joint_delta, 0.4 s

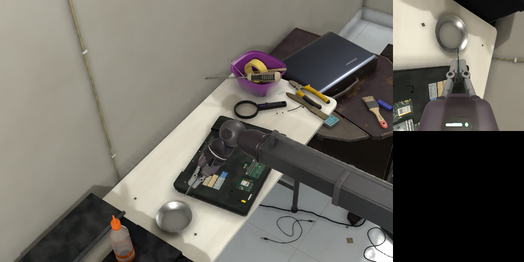R joints -45 170 198 36 -70 62, 624 720 109, -15 63 -76, 45 73 52, 1. Torso joints 317. Camera -341 764 1292, 70 -5 -71, -14 -99 -7

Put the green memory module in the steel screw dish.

R453492492550635455499
